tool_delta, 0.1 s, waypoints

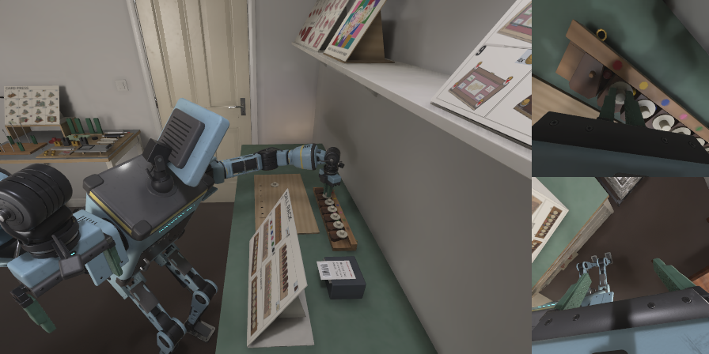R -320 408 292, 0 100 0, -47 0 -88, 110. L 307 737 1094, 0 100 1, 44 1 -90, 16. Base. Camera 793, 0 51 86, 100 0 0

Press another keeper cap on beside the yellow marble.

R501498500500500500500 L500500509500499500484 B500499500
